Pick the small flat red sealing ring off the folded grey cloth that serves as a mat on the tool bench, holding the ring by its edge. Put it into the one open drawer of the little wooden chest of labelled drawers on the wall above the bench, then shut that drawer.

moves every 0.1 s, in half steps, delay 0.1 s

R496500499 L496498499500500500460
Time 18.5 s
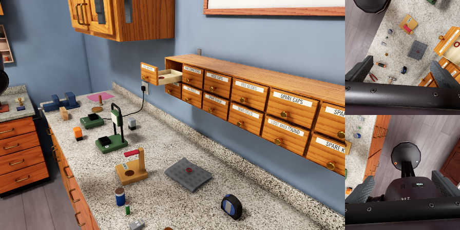C524 R390506341500600500452500412110e325471296 L458506434500600500548500588110e385472400

L501510501503504503460
L510528504506512509460
L520548509508520514500
L527564513511524517460
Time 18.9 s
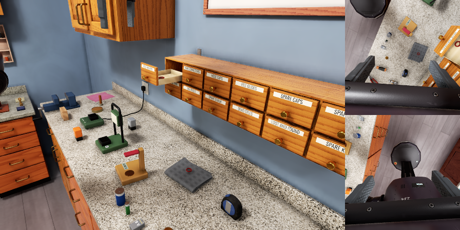C524 R390506341500600500452500412110e325471296 L461512436494600504555500583090e389473400

L529572516511528517460
L532576516511530517461
L532578516512530516500
L531582515511530514500
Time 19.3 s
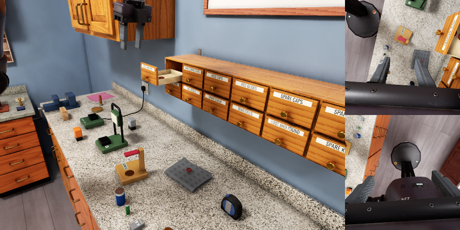C524 R391506341500600500452500412110e325471296 L469530439482597515572502569037e399478400

L532584513510530510500
L535588513510532510500
L537592512508532509500
L537594509507532507500
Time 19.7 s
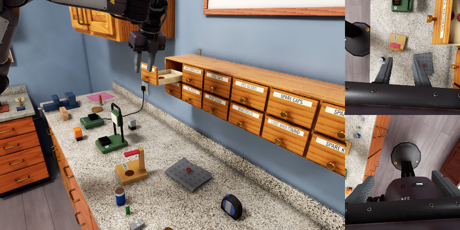C524 R390506341500600500452500412110e325471296 L478550443478594527586505550037e408484403

L535594508506532506500
L534594506506532503500
L531594503504530501500
L531596500503528500500
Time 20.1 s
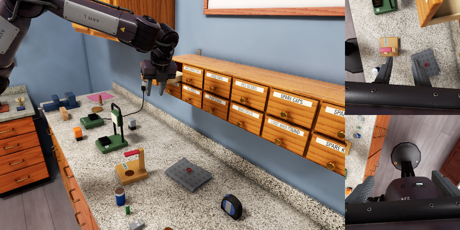C524 R390506341500600500452500412110e325471296 L486572444482592536596508528037e415490403

R496498499 L533598499504528499500
L533596499503528497500
L531596498501528499500
L531596498500528497500
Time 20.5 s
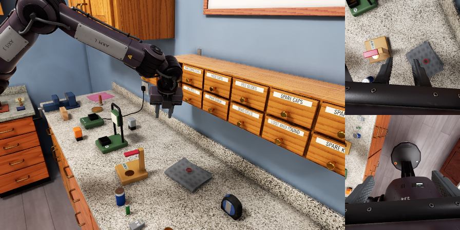C524 R390506341500600500452500412110e325471296 L494594444490591540599507508037e423500401

L531598498501528496500
L531596498501528496500e533572476
L531596498500530494500e532580472
L534594498499530493500e529586481
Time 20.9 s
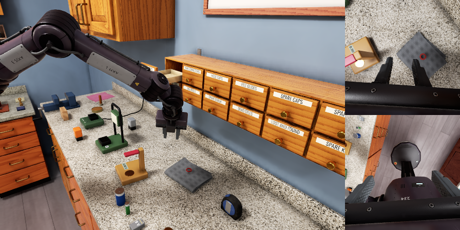C524 R390506341500600500452500412110e325471296 L502617444501591542599505486037e430515396

L540588503497532494500e527590496
L548580509496536496500e527600513
L552570516493536498500e524596533
L553558521493534498500e518594555
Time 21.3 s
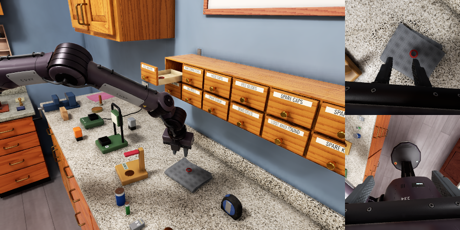C524 R390506340500600500452500412110e325470296 L512635445513592537592502461037e435535399

L546542522493528498500e512584567
L534526518494522500500e503568567
L521510510497514497500e499544545
hold
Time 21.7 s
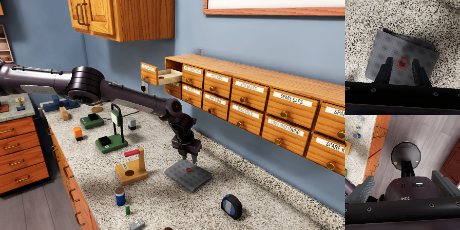C524 R391506341500600500452500412110e325471296 L521643450519593530584500446037e436548410

hold
hold
hold
hold
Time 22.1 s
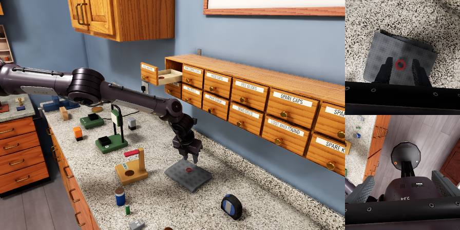C524 R390506340500600500452500412110e325471296 L521643449520593530584500446037e436548410

hold
L492494500
hold
L492494497
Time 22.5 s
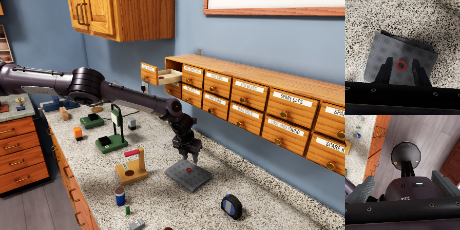C524 R390506341500600500452500412110e325471296 L521643450520593530584500446037e436547409

hold
hold
L492518497
L489538494e497548517
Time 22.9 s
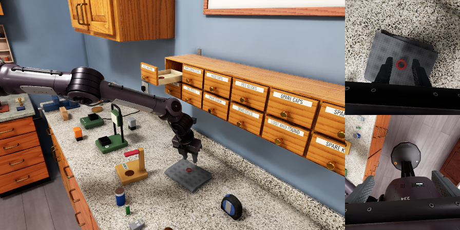C524 R390506341500600500452500412110e325471296 L520644449520593530584500446037e436548409

L492542494e494552523
L492538494e494542523
L493526496e494530520
L493514498
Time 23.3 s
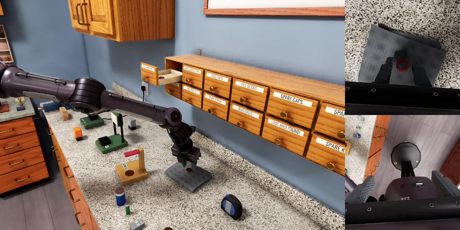C524 R391506341500600500452500412110e325471296 L520653448520593530584500446037e435556412

L493504498
hold
hold
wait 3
L493496496
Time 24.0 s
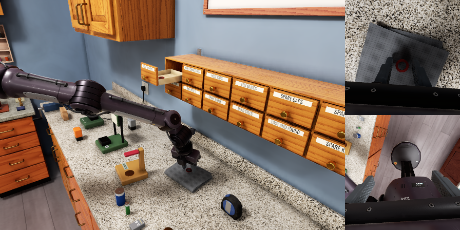C524 R390506341500600500452500412110e325471296 L520654448520593530584500446037e435557413

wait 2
L493496498
hold
L493496498500500500497
hold
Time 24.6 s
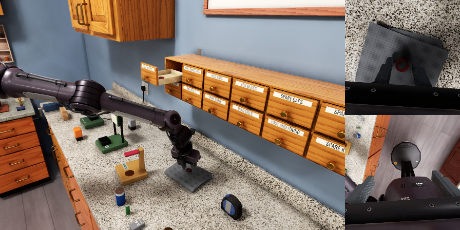C524 R390506341500600500452500412110e325471296 L520654448520593530584500446037e435557412

hold
hold
hold
L493496498500500500497
hold
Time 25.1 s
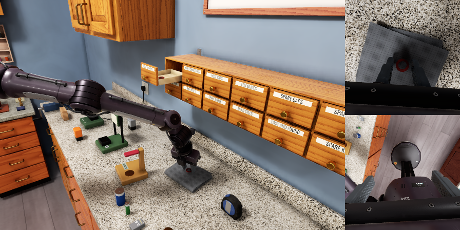C524 R390506341500600500452500412110e325471296 L520654448520593530584500446031e435557412

L494496500500500500497
hold
L493496498500500500497
L494496497
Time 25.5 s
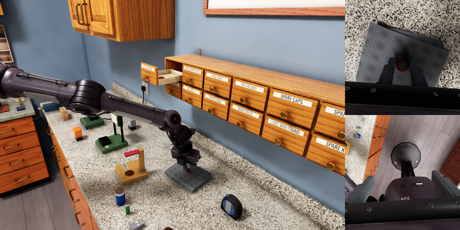C524 R390506341500600500452500412110e325471296 L520654448519593530584500446025e435557413

L494496497500500500497
hold
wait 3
L497478500
L499460499
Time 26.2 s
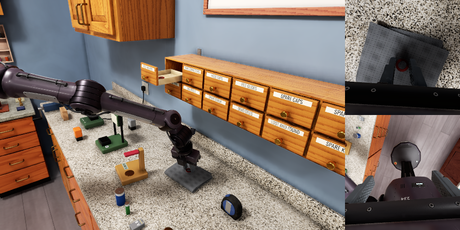C524 R390506341500600500452500412110e325471296 L520654448519593530584500446025e435556413

L485444493501496496500
L468434490504488490500e499444407
L461422488507480485500
L453418489510474482500
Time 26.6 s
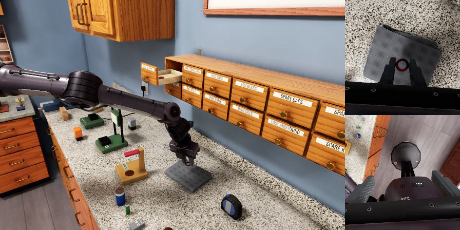C524 R390506341500600500452500412110e325471296 L517641447522592533587497451025e434544394

L456408498509472483500
L463398508504474490500
L471394514500478497500
L480394517499482501500
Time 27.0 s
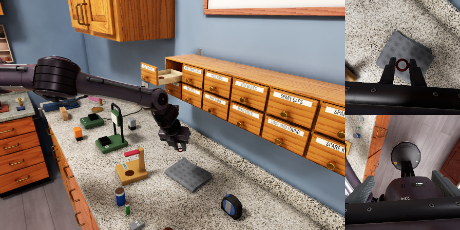C524 R390506340500600500452500412110e325471296 L508617447524588542595489470025e429529382

L483394517499484504500
L483392514497484506500
L484390512496484504500
L484392512494486503500
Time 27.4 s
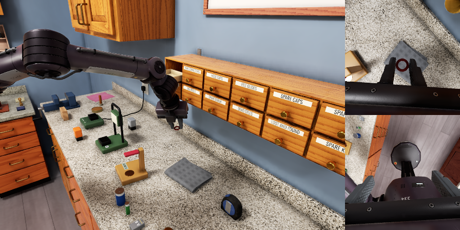C524 R391506341500600500452500412110e325471296 L505597451517589543598491481025e426515385

L483392517491486503500
L484392518491484503500
L487396521490484504500
L491396522489482503500
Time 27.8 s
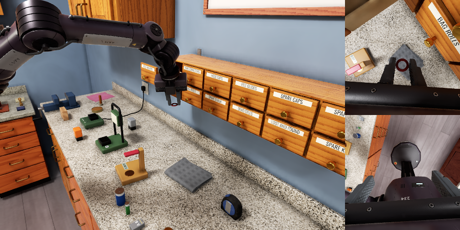C524 R390506341500600500452500412110e325471296 L503573454510592539599492493025e422501395

L490394524487480501500
L485396525486480503500
L477406539486480503500
L468420556486482503500
